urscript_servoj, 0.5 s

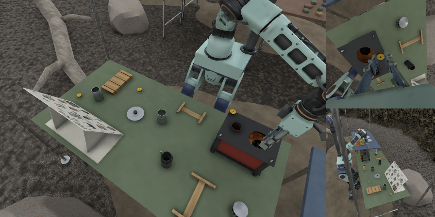R joints -12 49 57 86 -52 75 -2, 438 367 257, 12 -14 -98, 98 -14 14, 25. Torso joints 356. Base. Camera 905 207 866, -50 -33 -80, -54 84 0
servoj([-0.2053, 0.8469, 1.0004, 1.5076, -0.9010, 1.3084, -0.0416])
rq_move(209)
set_torso([0.356])
set_base([0.000, 0.000, 0.0000])

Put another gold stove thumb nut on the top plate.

servoj([-0.4463, 0.9835, 0.9916, 1.2264, -1.0294, 1.5413, -0.6542])
rq_move(229)
